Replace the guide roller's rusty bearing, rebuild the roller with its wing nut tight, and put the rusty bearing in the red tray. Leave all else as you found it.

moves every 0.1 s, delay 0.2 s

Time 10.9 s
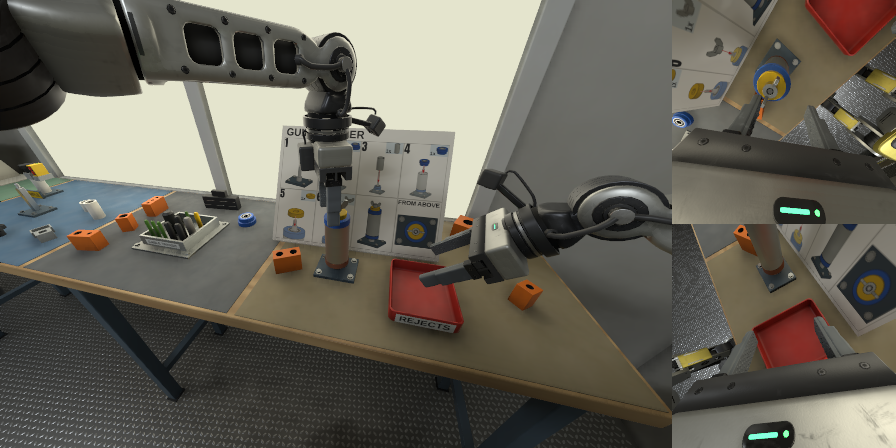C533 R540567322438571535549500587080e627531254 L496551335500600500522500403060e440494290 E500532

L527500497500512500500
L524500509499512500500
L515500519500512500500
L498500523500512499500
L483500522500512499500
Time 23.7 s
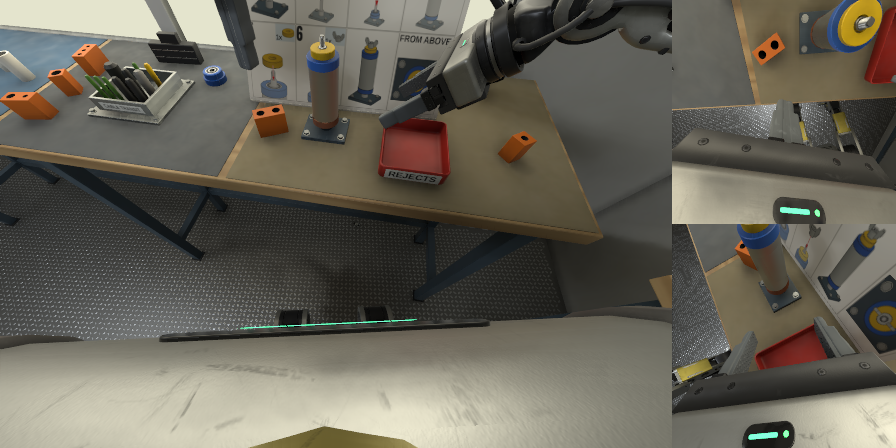C562 R525557336437571533547500588080e619515277 L473540333500600500589500454000e421476283 E499562

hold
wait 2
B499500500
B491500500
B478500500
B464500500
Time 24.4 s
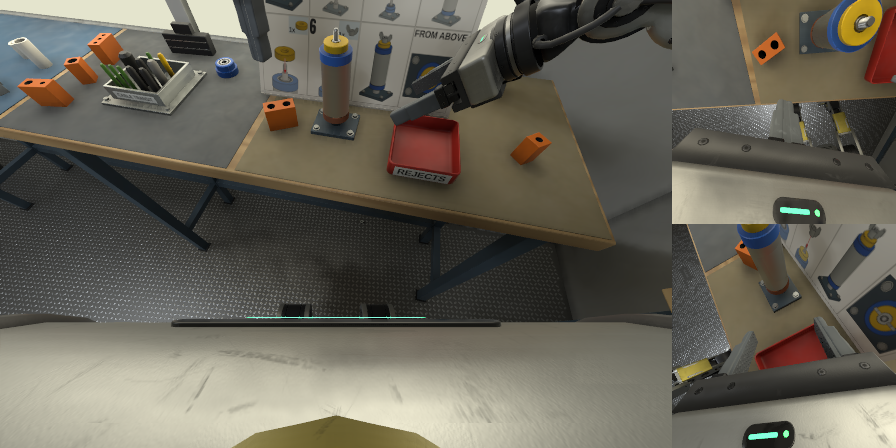C563 R528557335438571535549500587080e620515274 L475540333500600500587500451000e422476286 E500562

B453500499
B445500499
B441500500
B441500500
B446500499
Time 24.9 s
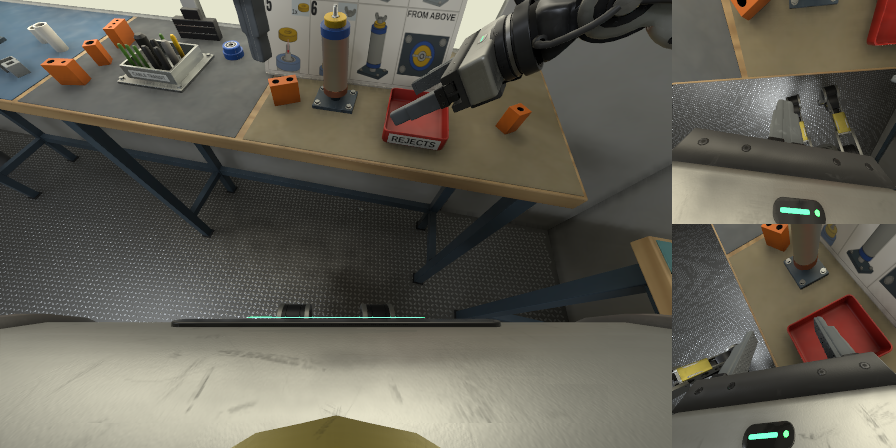C563 R528557335438571535549500587080e620515277 L475540333500600500587500451000e422476289 E500562

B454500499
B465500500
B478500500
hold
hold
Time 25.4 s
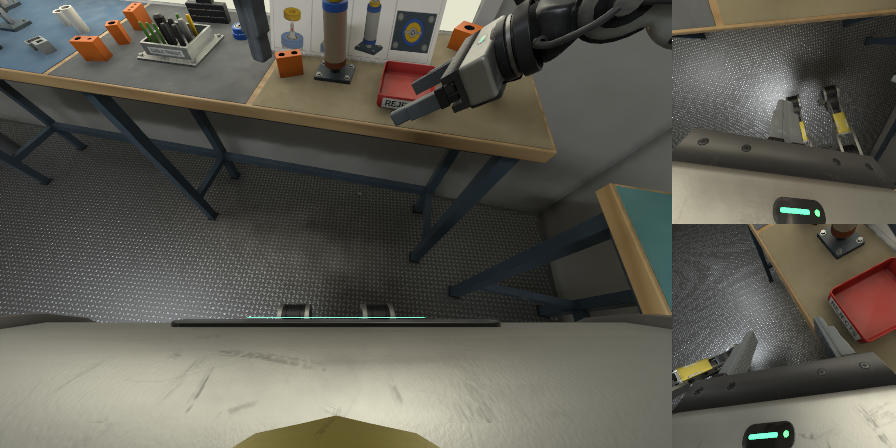C562 R528557335438570535549499587080e620515276 L475540333500600501587501451000e422476287 E500562

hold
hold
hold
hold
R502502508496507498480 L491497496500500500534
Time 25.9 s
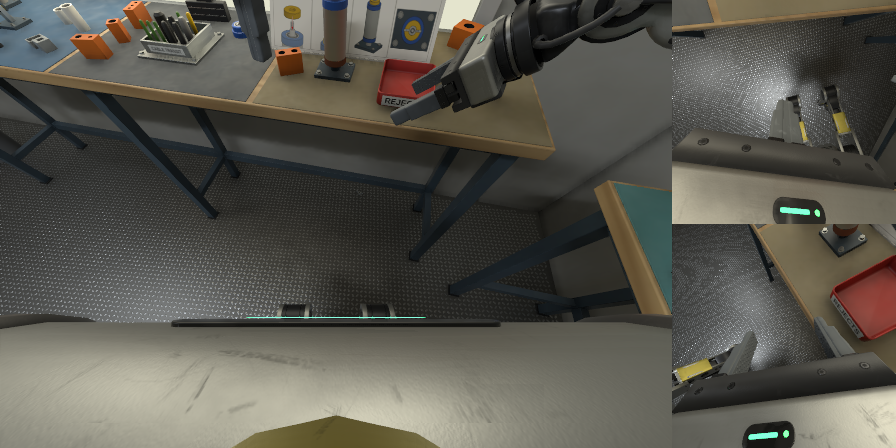C563 R528557335438571535549500587080e620515274 L475540333500600500587500451000e422476286 E500562

R504504516491514496500 L481494491
R505505521488518495500 L470490486
R507506522487520494500 L464488483
R507506523487521494500 L460486481
R507505523487521494500 L459486481e463509476
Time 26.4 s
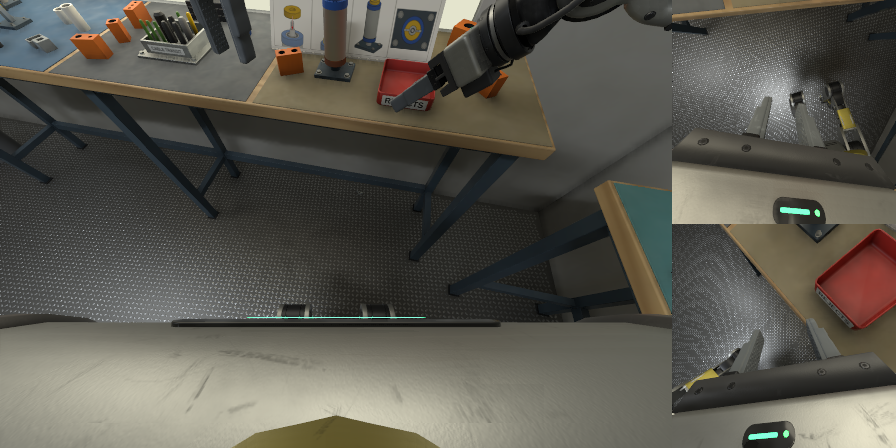C563 R529559342450579536566508574060e616512279 L466537329500600501587501451034e415475281 E500562

R507505522486521494500 L459486481e465513477
R507506522487521494500 L461487482
R507506522487521494500 L470489486
R507505521487521494500e470491520 L480493490
R507505521487521494500e468493520 L489497495
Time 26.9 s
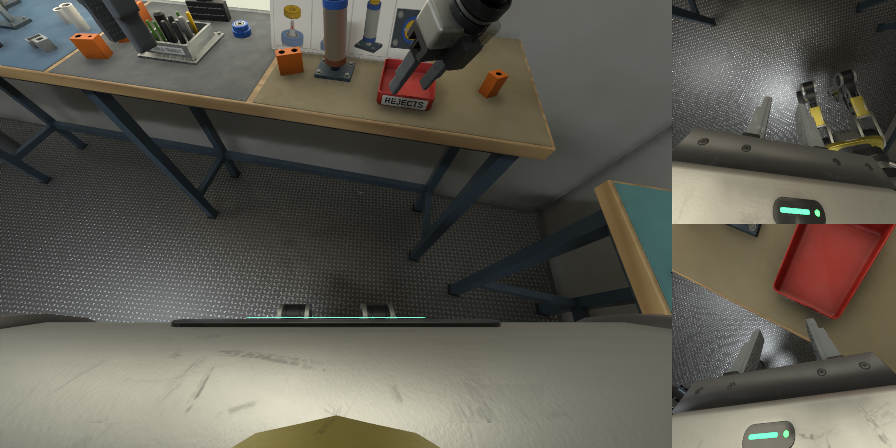C563 R533562355474592530591513540060e604506291 L444529318500600501587500451034e396480267 E500562

R506504521487521494500e465496520
R506506521486521494500e462502520
R506505521487520494500
R505504518489518495500
R504502514491515496500
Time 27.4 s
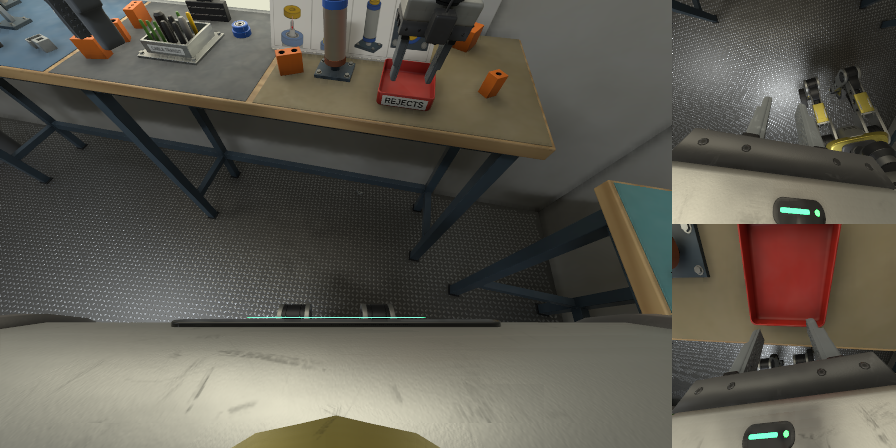C563 R536565366494599510600507498060e585504302 L440528316500600500587501451034e392482263 E500562

R503501508495509497500
hold
R501500501
hold
hold
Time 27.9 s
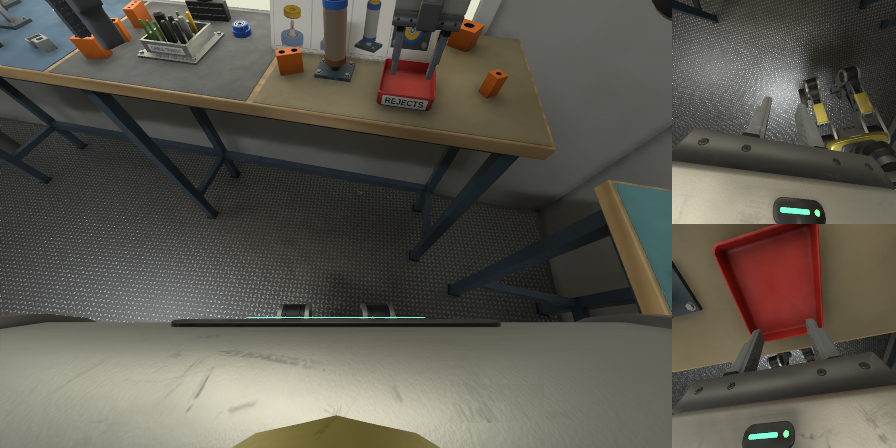C563 R538565371500600500598500479060e571508307 L440528316500600500587501451034e392482263 E500562

hold
R500509499
R499518498
R499522497
R499521496
R499514495
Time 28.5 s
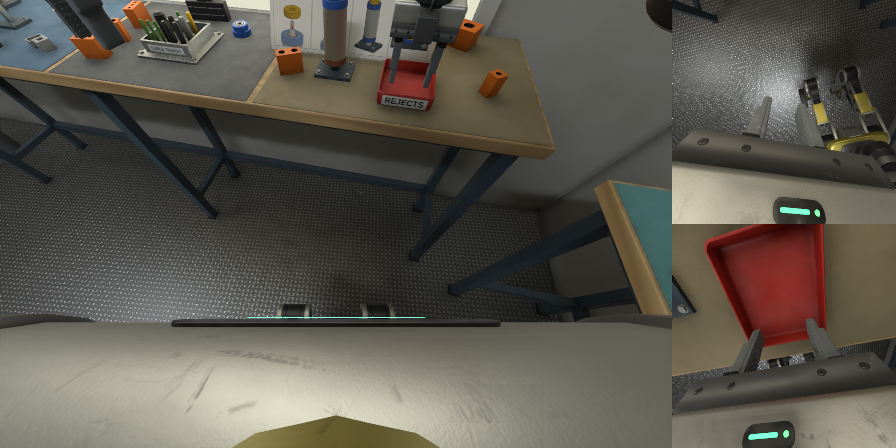C563 R537570371500600500598500479060e572509307 L440528316500600500587501451034e392482263 E500562

R498506493
R498501492
R499500492
R499500495
hold
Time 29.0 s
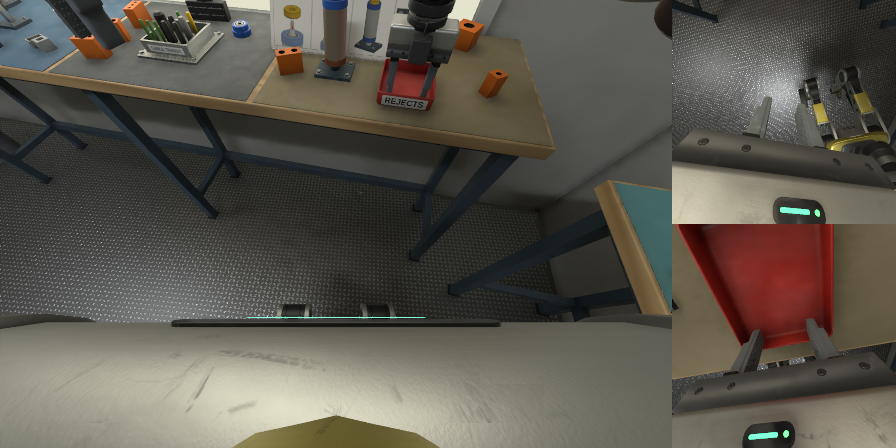C563 R537576367500600500598500480060e575511307 L440528316500600500587501451034e392482263 E500562

R500500500
hold
hold
hold
R500500501
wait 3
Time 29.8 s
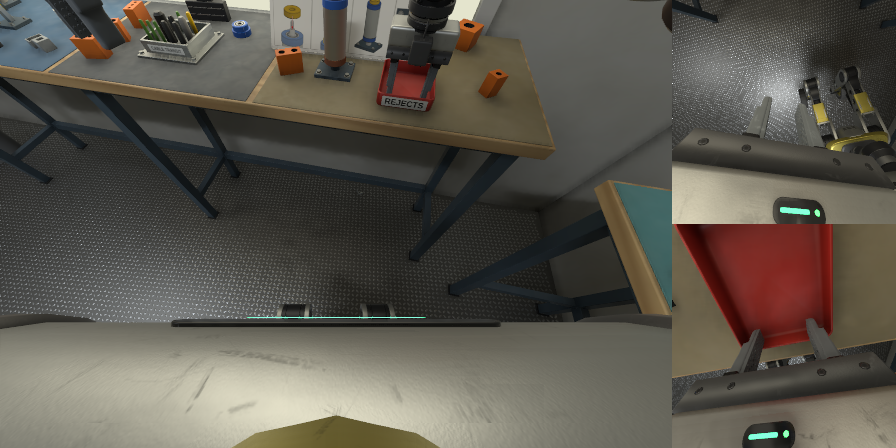C563 R537576367500600500598500480060e576510307 L440528316500600500587501451034e392482263 E500562

R499500495
R497500488
R496500482
R495500479
R495500478
R495500478
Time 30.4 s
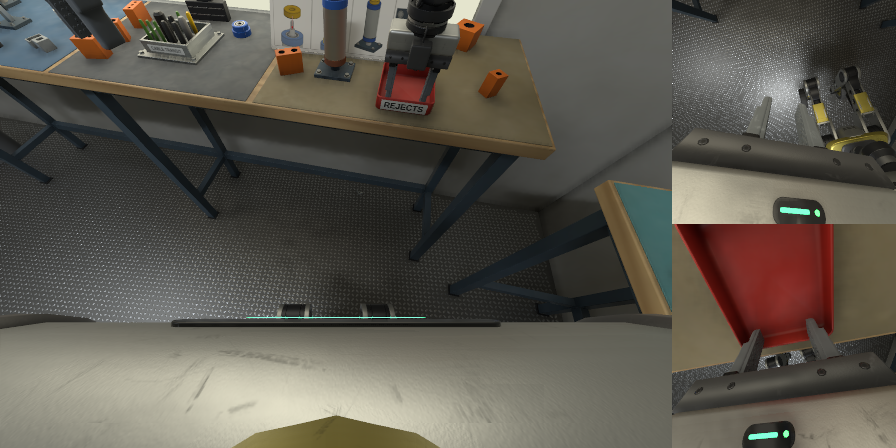C563 R535576362500600501598500480060e579509305 L440528316500600500587501451034e392482263 E500562

R495500478
R496500479
R496499483
R497498487
R498490494
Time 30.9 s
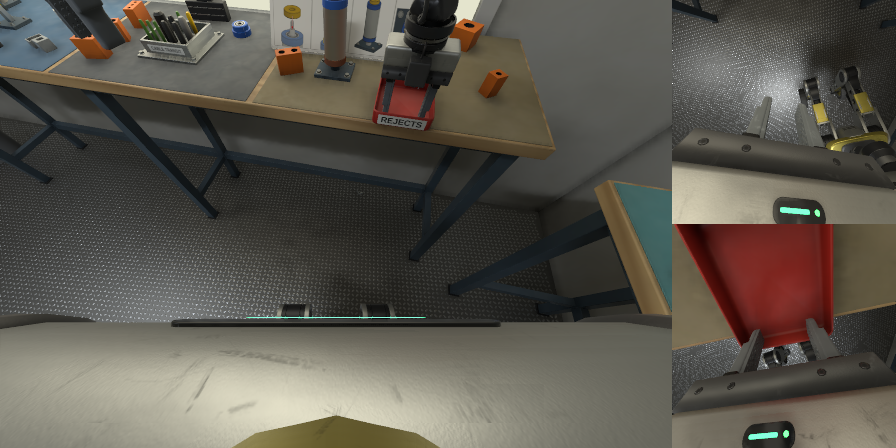C563 R533576350500600501598500480060e585505302 L440528316500600500587500452034e392482263 E500562

R500480500
R500476498
R499479495e501487495
R499488496
hold
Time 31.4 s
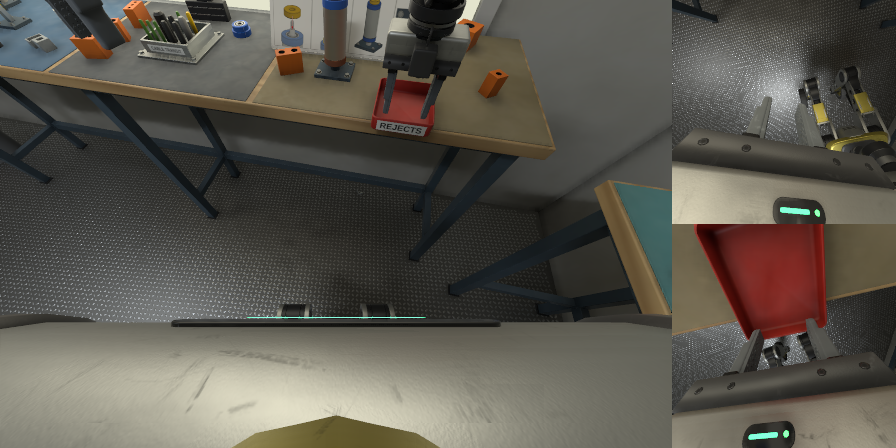C563 R532568347500600500598500479060e587502300 L440528316500600500587501452034e392482263 E500562

R500500500
R500500500
hold
B492500500
B477500500
B462500499
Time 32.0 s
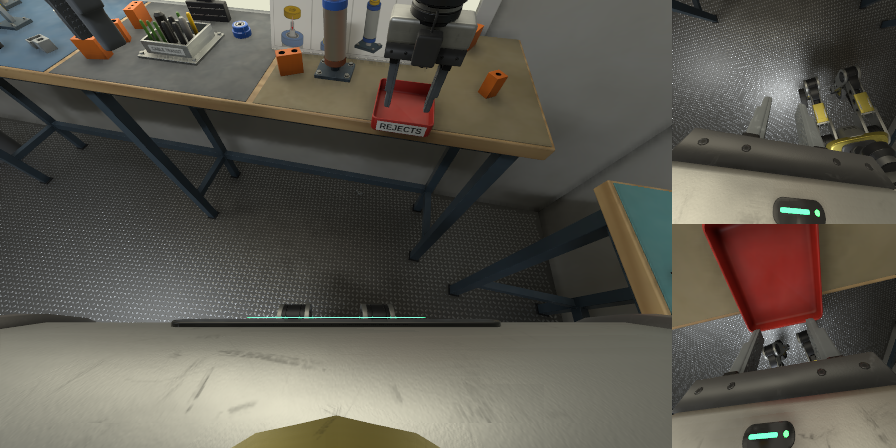C563 R532565345500600500598500480060e587500299 L440528316500600500587501451034e392482263 E500562

B451500499
B445500499
B445500500
B452500500
B463500500
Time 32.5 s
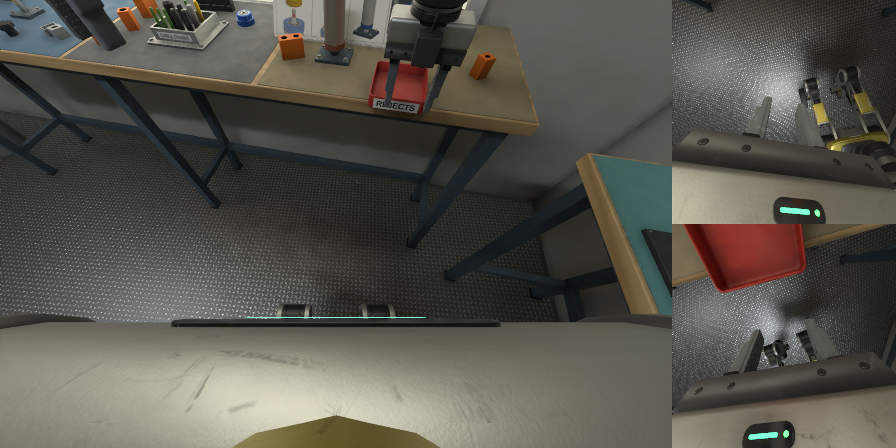C563 R532566345500600500598500480060e587500299 L440528316500600500587500451034e392482263 E500562

B477500499
hold
hold
hold
hold
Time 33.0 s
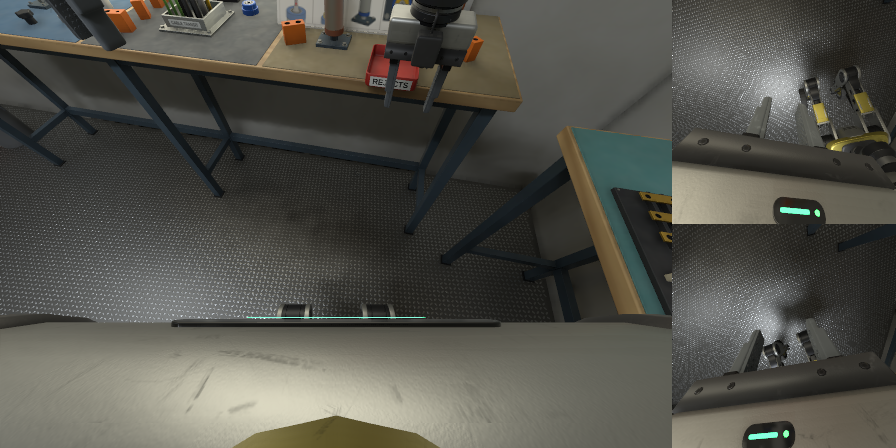C562 R532565346500600501598500480060e587500300 L440528316500600501587501451034e392482264 E500562

hold
hold
hold
R499500500
R496502500500499502500
R491504501501498504500
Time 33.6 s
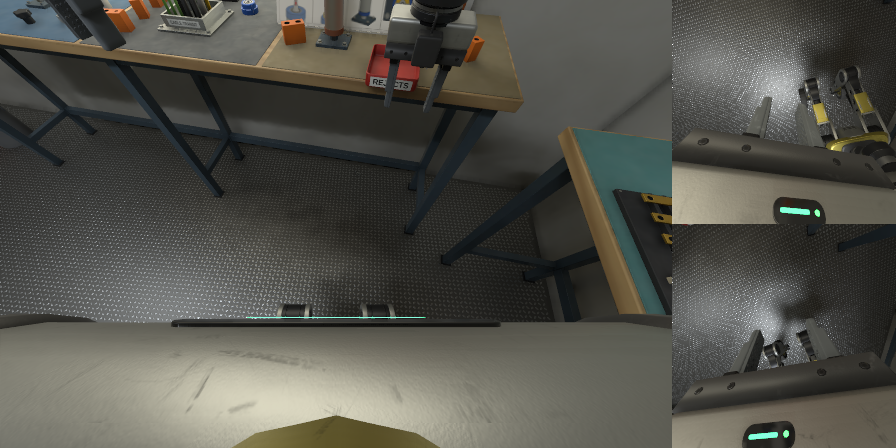C563 R532566346500600500598500480060e587500299 L440528316500600500587501452034e392482263 E500562

R486505502501498507500
R480507502501497509500e500506502
R475508502502496512500e499506503
R469509503503495514500e500509503
R465508503503495517500e500513504
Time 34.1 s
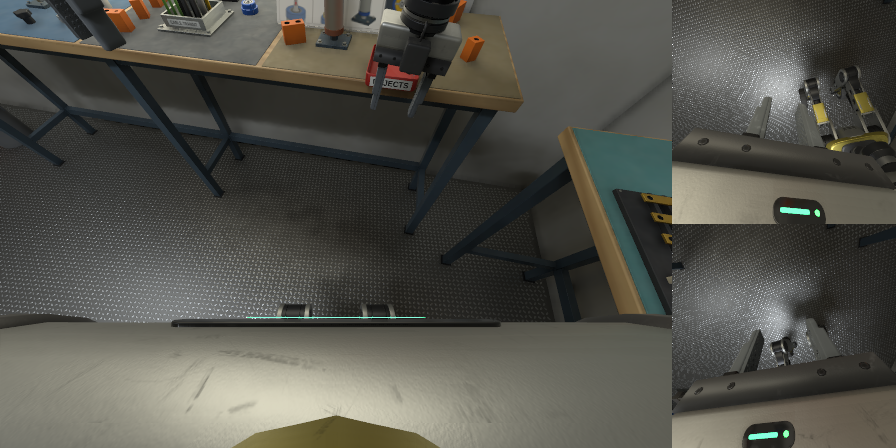C563 R524568346488599501598512484060e587502300 L440528316500600500587501451034e392482263 E500562

R461507503504496519500e500514504
R458504504505497521500e500515504
R456500504506497523500e500516504
R455497505507498524500e500519504
R456493507507500525500e499520504
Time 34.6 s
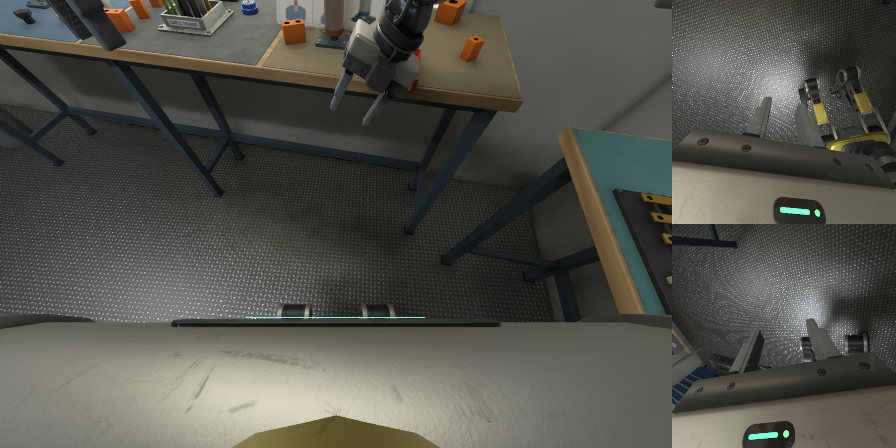C563 R504572348455589506589546494060e586508303 L440528316500600500587501451034e392482263 E500562

R458490509508502526500e500521503
R462486511509504527500e501523502
R468482513510507527500e500524502
R474480517510510526500e501524500
R482479520510513525500e498524501
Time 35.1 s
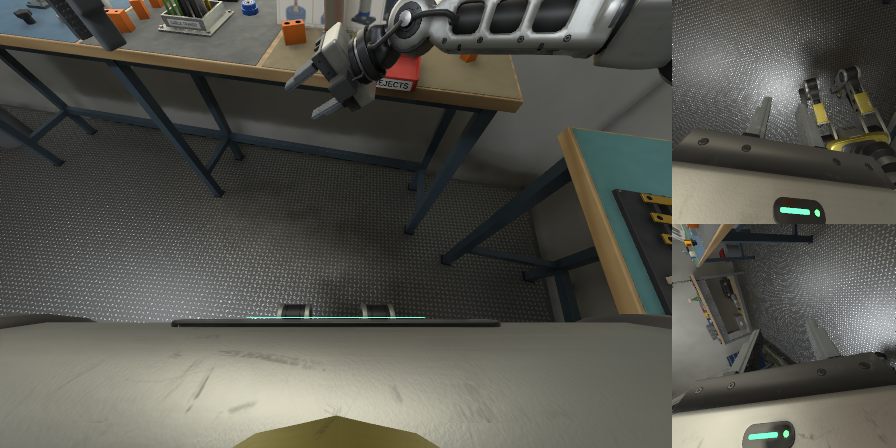C563 R481567352419556519557582501060e585520305 L440528316500600500587501451034e392482263 E500562

R491480522509515524500
R500481524509518522500e500526498
R509485526508521520500e500524497
R517490527507523518500e499526496
R524494525506524516500e498525496
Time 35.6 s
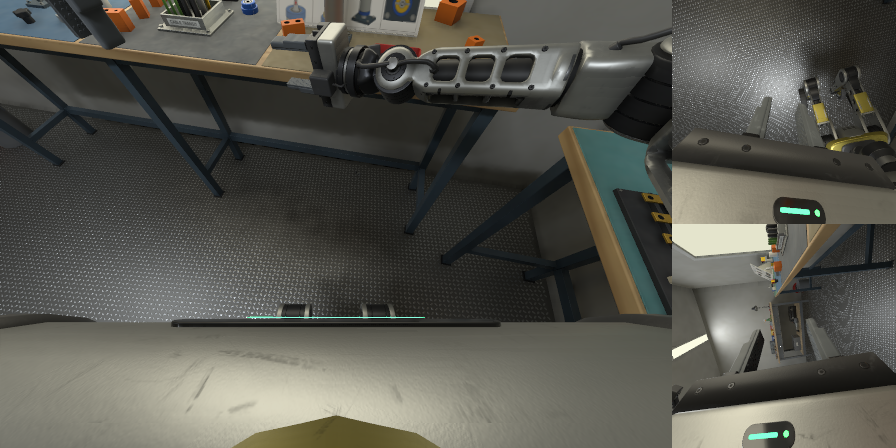C563 R475556364414512549517598506060e585532304 L440528316500600500587501451034e392482263 E500562

R531500523504526513500e499523495
R536505519502527510500e499522494
R539510516501527508500e498521494
R542513512500527506500e498520494
R542517508498526504500e499520493
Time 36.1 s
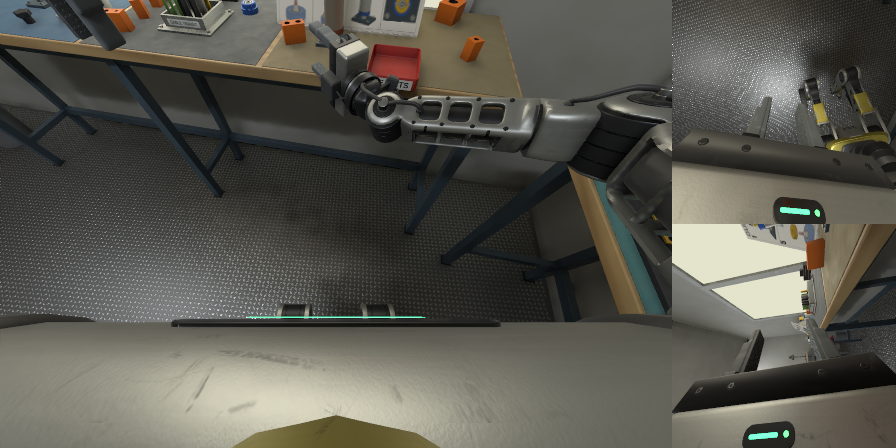C563 R491556376446489583496599511060e585546302 L440528316500600500587501451034e392482263 E500562

R541519504497524502500
R539520500497522501500
R537520496496521500500
R534519494495519500500
R529517493496517500500
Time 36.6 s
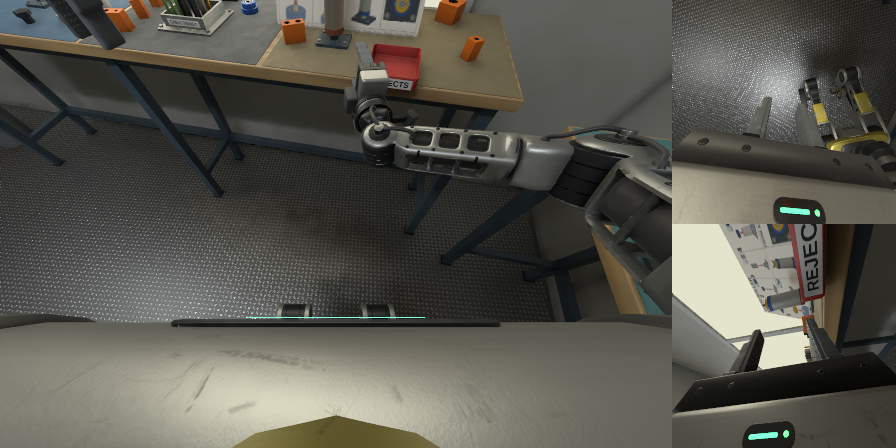C563 R513565379489491599496600509060e584555298 L440528316500600500587500451034e392482263 E500562

R525516493496514499500
R520513493496511499500
R515510494497509499500
R510507495498506499500
R506504497499503499500
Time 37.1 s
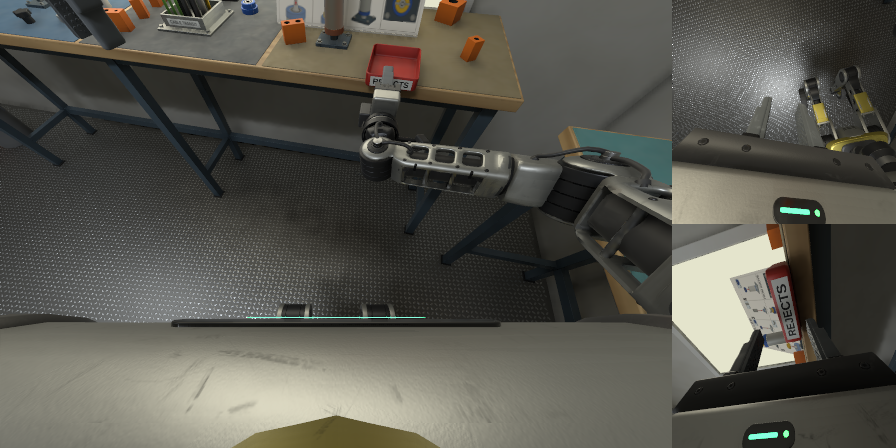C563 R527574375516499599499600501060e584561295 L440528316500600500587501451034e392482263 E500562

hold
R500500500
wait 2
R501500507500500500490
R503500514
R504500518500501501500
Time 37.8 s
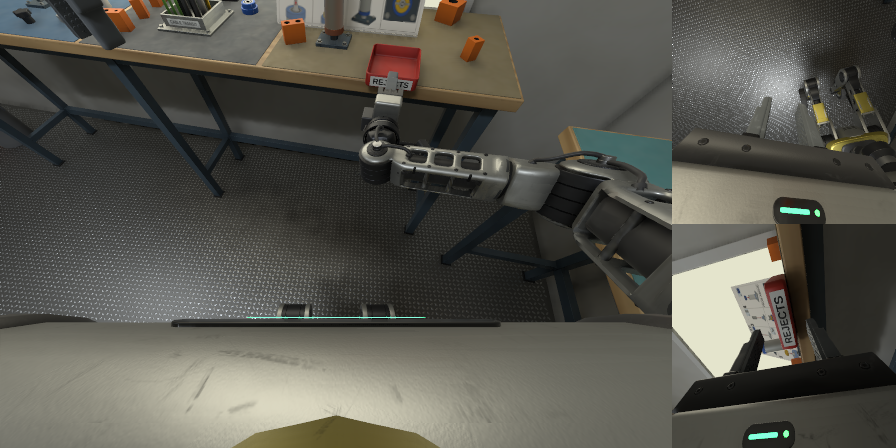C563 R529575374520500598500600500060e584562294 L440528316500600500587501451034e392482263 E500562

R504500519
R503500518
R503500515
R502500509
hold
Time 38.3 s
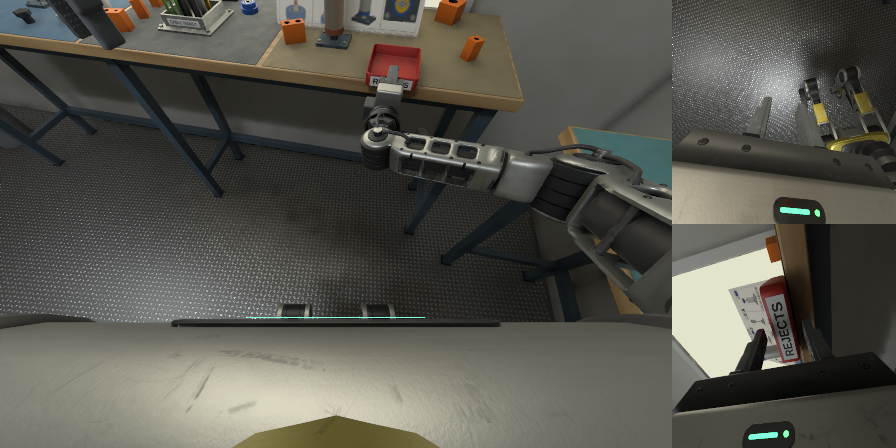C563 R531575383521500598500600500050e582561296 L440528316500600500587501451034e392482263 E500562

hold
R500500499500500500460
R500500499500500500460
R500500500500500500464
hold
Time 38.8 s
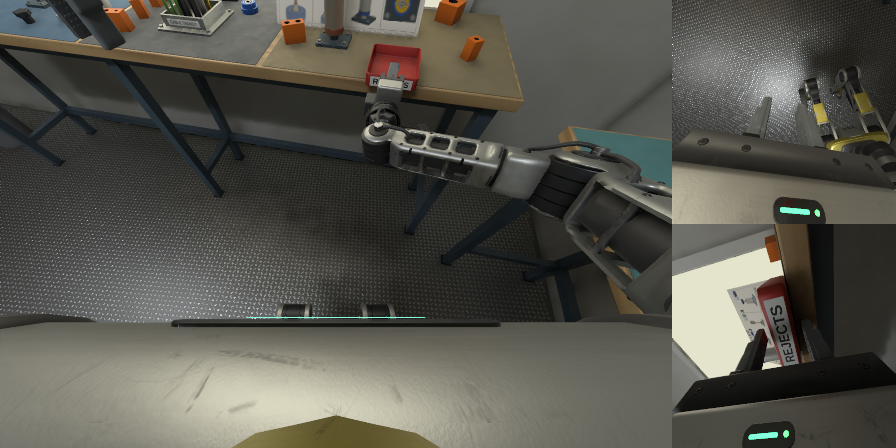C563 R531575386521500598499600500036e581561297 L440528316500600500587501451034e392482263 E500562

R500499500
R500494500
R500488500
R499485498e503492503
R499484494
R498484490
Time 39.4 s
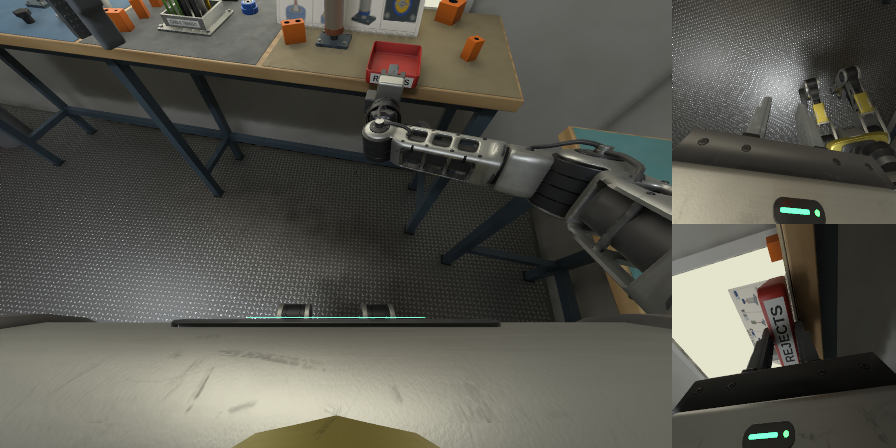C563 R531573386521500598499600500029e582560297 L440528316500600500587501451034e392482263 E500562

R497484487
R497486486
R498488488
R499492494
hold
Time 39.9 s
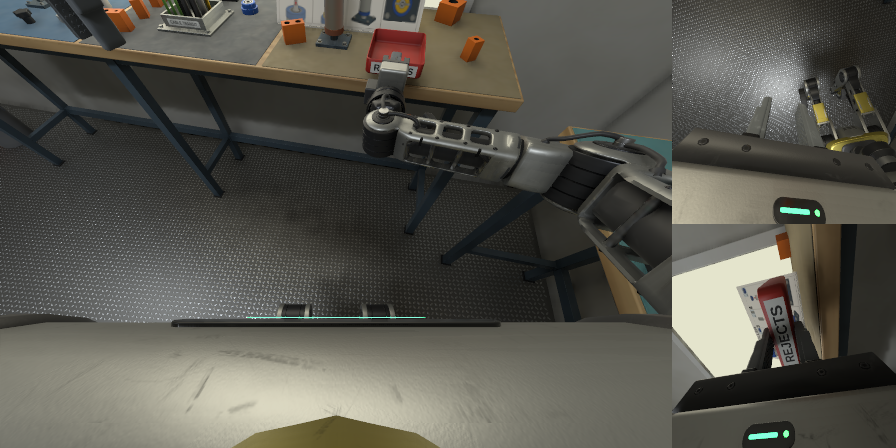C563 R530565380521501598499600500029e584557297 L440528316500600500587501451034e392482263 E500562

hold
hold
B501500503
B501500511
B500500522
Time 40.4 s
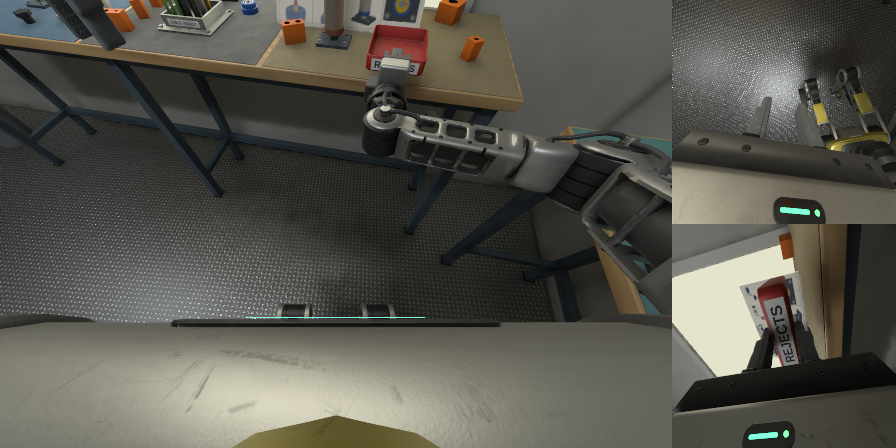C563 R530563378521500598499600500029e585557297 L440528316500600500587501452034e392482263 E500562

R499500499 B499500534
R498500499 L499500499 B500500545
R498500500 B500500555
L499500500 B500500563
B500500569
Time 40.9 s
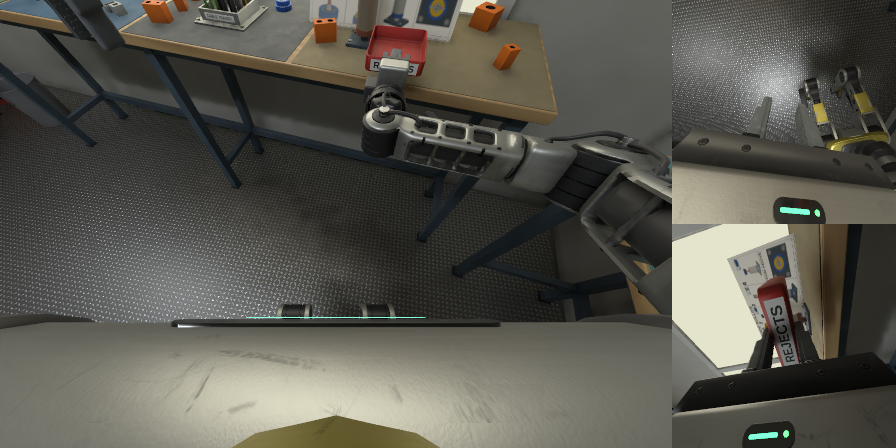C563 R529563378521500598499600500029e586557295 L440528316500600500587501452034e393482266 E500562

B500500573
B500500575
R499499500 B500500576
B500500576
B500500573
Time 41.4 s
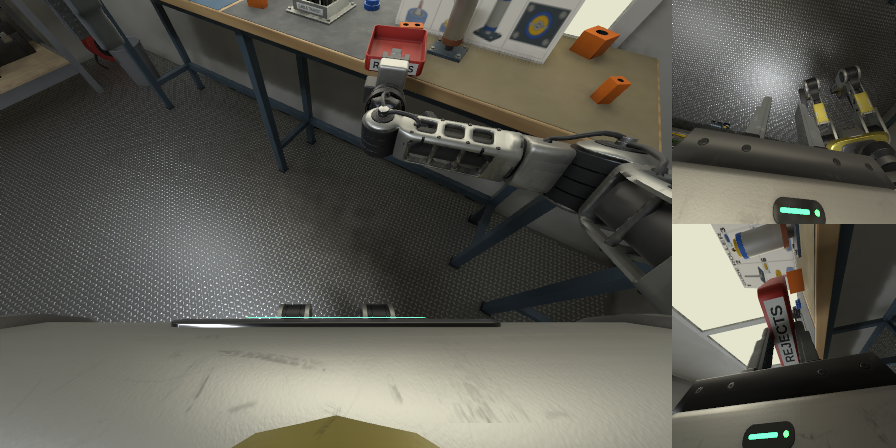C563 R529563378521500598499600500029e587557295 L440528316500600500587500452034e393482266 E500562

B500500567
B500500560
R501500499 B500500552
B500500542
R501500500 B500500532
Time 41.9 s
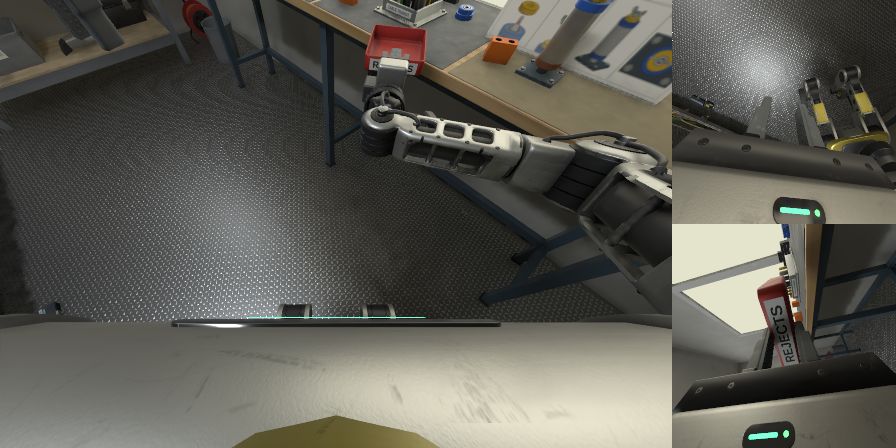C563 R529563379521500598499600500029e586557296 L440528316500600500587500451034e393482265 E500562

R501500500 B500500521
L501500500
R502500500
hold
hold
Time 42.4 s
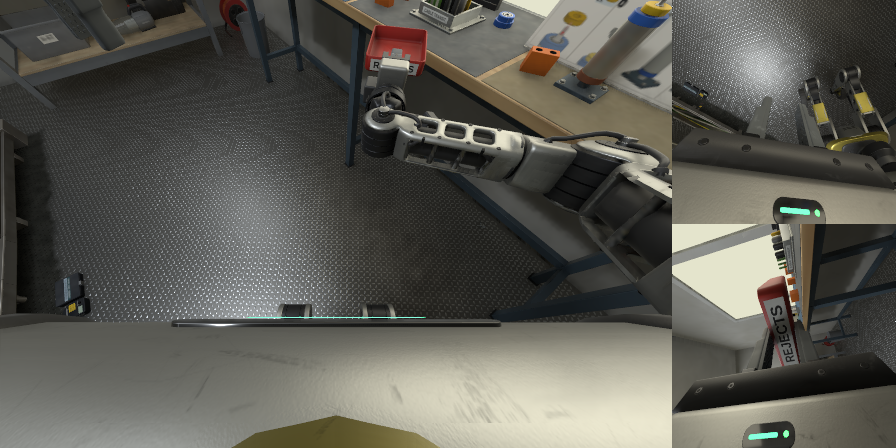C563 R530563378521500598499600500029e584557297 L440528316500600500587500451034e392482263 E500562

hold
R500500500 B503500502
B514500510
B529501521
R499501502 B543501530
L499501501 B552501536
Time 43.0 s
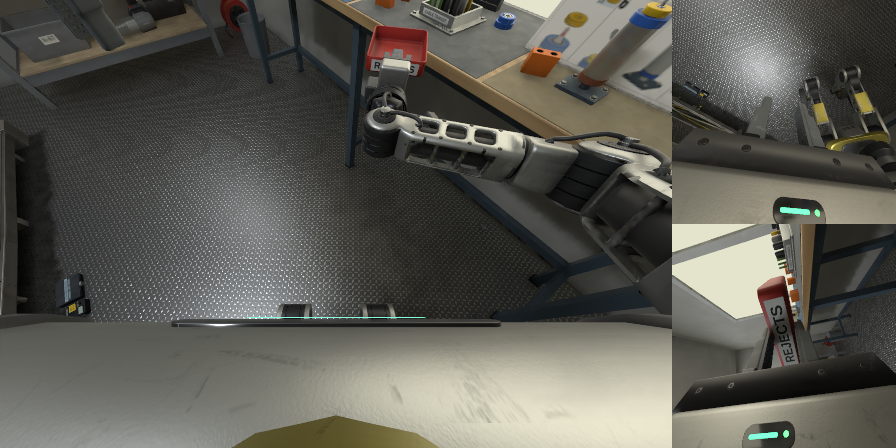C562 R530563379521500598499600500029e585557298 L440528316499600501587501452034e392482264 E500562

B554502538
B549502535
B539501528
B525500518
L501499499
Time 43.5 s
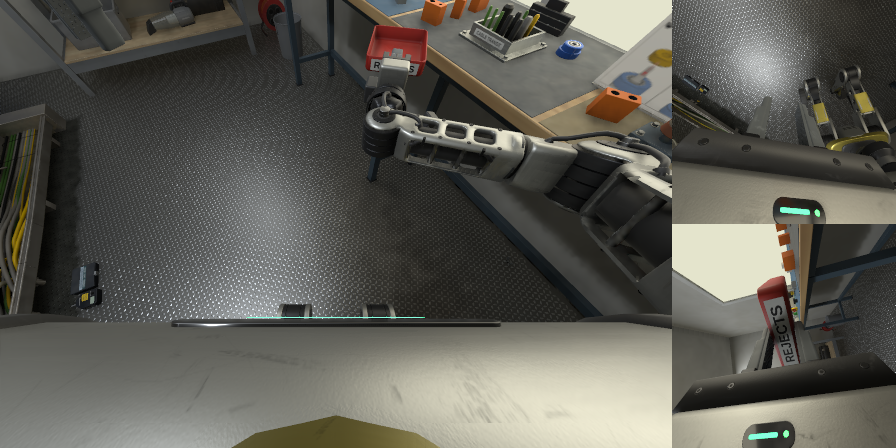C563 R530563378521500598499600500029e585557297 L440528316500600500587500451034e392482263 E500562

hold
hold
hold
hold
hold
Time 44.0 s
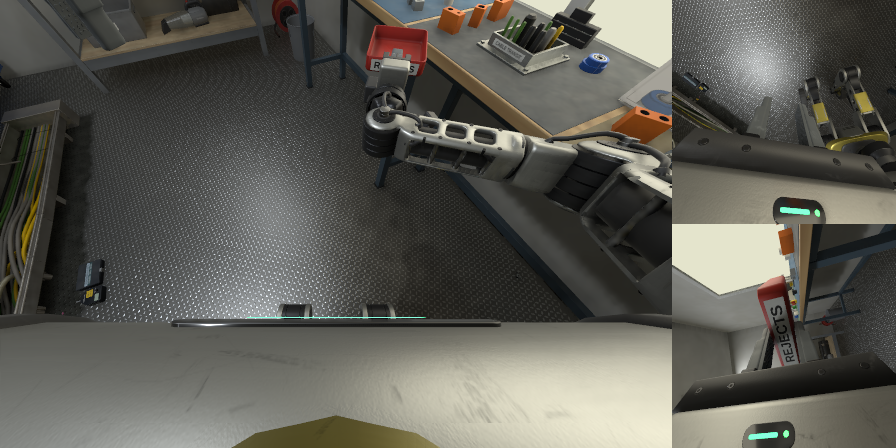C563 R530563379521500598499600500029e585557297 L440528316500600500587501452034e392482263 E500562

R502507500498500499500
R503516500495500497500
R505521500492501496500
R506524500491501496500
R507527499490500496500
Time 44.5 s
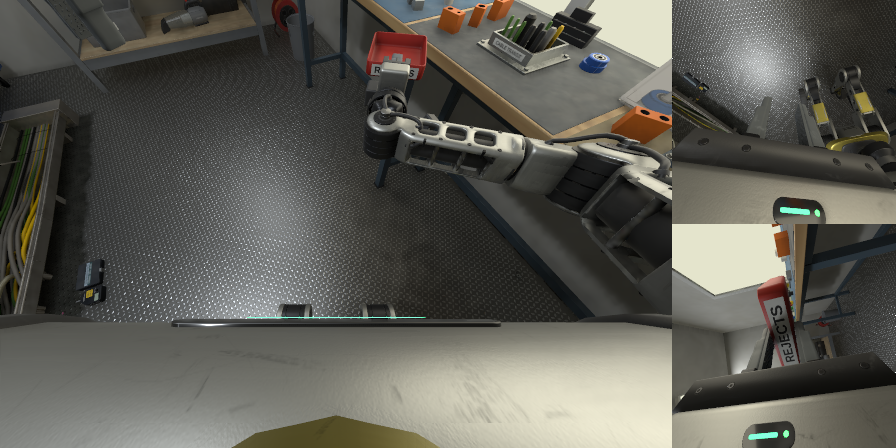C563 R530567379521504598501600496029e585558296 L440528316500600500587501451034e392482263 E500562

R508530498490500495500
R510533497489500495500e504502497
R511536495487500495500e505501497
R513538494487499494500e506502495
R513541492486499494500
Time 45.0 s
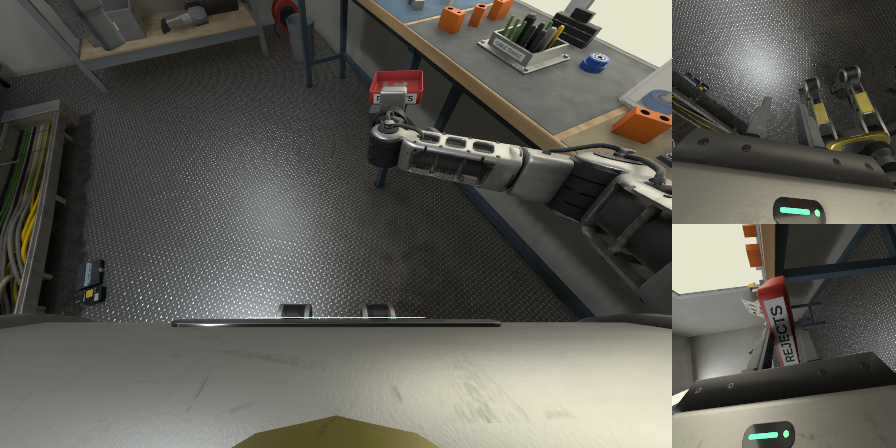C563 R535582378523521595510597477029e587560295 L440528316500600500587501451034e392482263 E500562

R515543489485499494500
R516545487485498494500
R518546485485497494500
R519547482484497495500
R521547479484497495500e510502492
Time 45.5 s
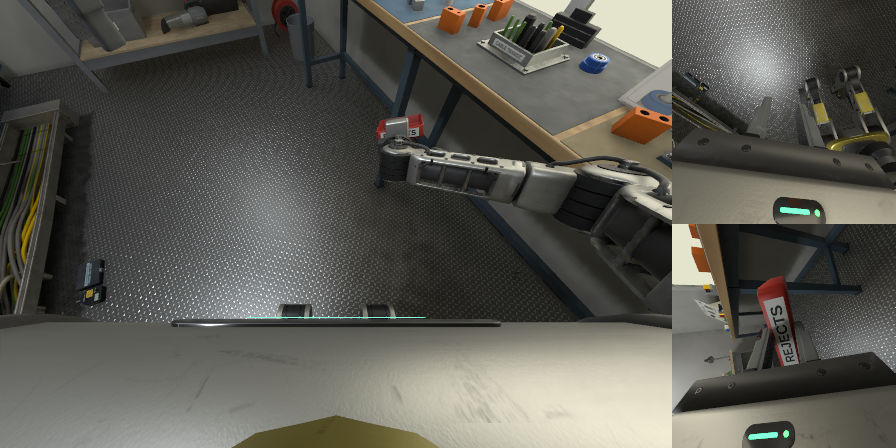C563 R543606373524543587522585452029e590562291 L440528316500600500587501451034e392482263 E500562

R521548476484496495500e509502493
R522547474484496495500e510503491
R522547471484496496500e509504489
R524547468484495497500e510504488
R524545465485495497500e510503488
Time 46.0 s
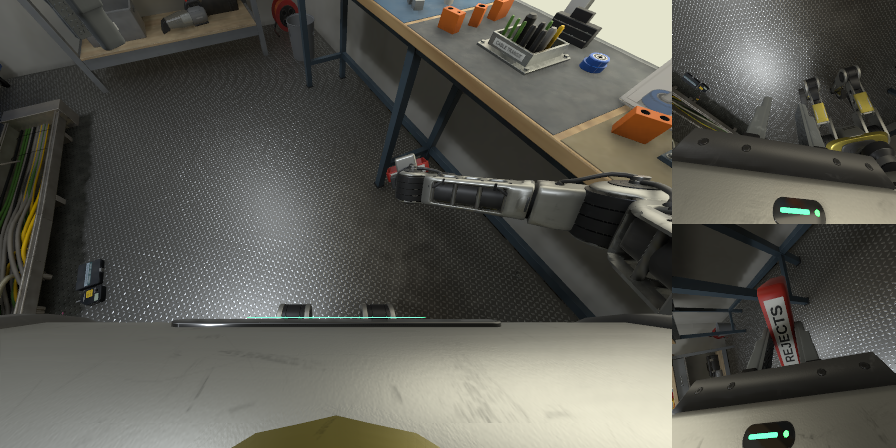C563 R554632361524565572534564431029e595564287 L440528316500600500587500452034e392482263 E500562

R524544462485495497500
R523542461485495498500
R523540459486494499500
R522538457487494499500
R521536455487494499500
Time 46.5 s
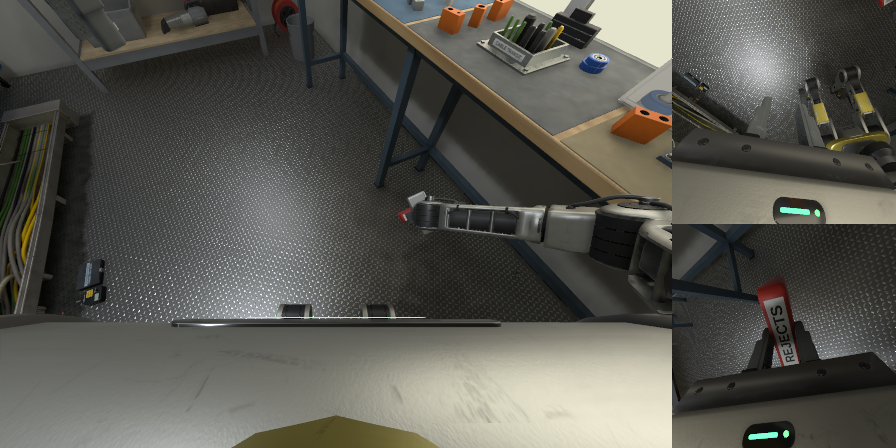C563 R567657342523582552544539419029e600566280 L440528316500600500587501451034e392482263 E500562

R519534454488494500500
R518531453489495501500
R516528453489495502500
R515526453490495502500
R512525453491495502500e503504491
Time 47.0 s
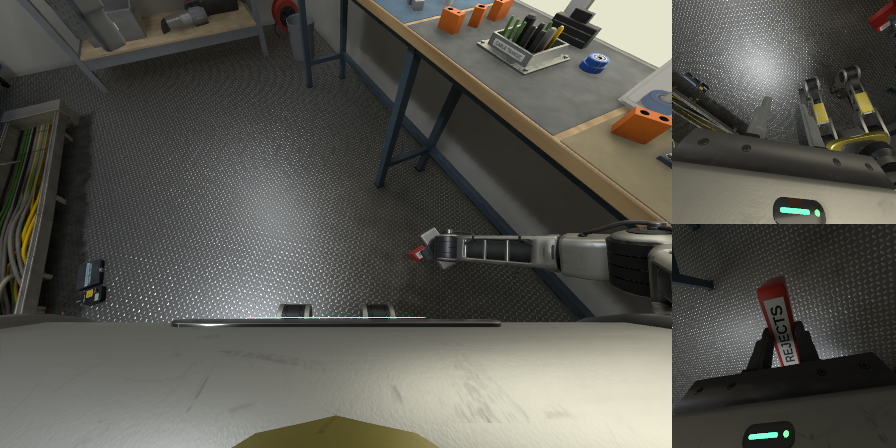C563 R579677317518592534553520418029e605569272 L440528316500600500587501452034e392482263 E500562

R510523453491496502500
R509520454492496503500
R508518454493496503500
R506516455494497503500
R504514456494498503500
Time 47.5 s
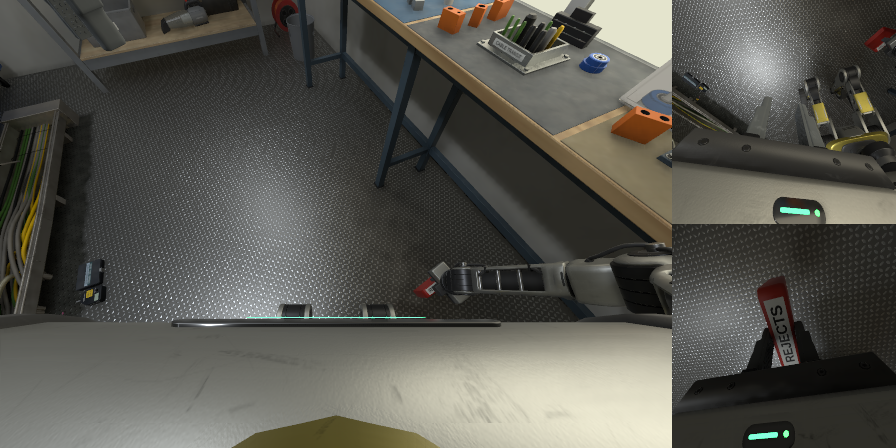C563 R586690291511598518560508420029e607571266 L440528316500600500587500452034e392482263 E500562

R503513457494498503500
R502511459495498503500
R502509461496498503500
R503508464496498502500
R502507466496499502500
